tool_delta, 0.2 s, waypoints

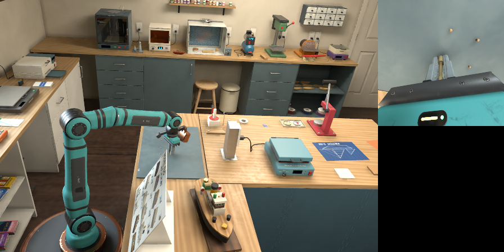R -39 1100 1547, 0 100 0, -55 0 84, 13. Base. Camera 1127, 3 51 86, 100 -6 0

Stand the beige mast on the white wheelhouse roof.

R500498486500500500496 B500500500
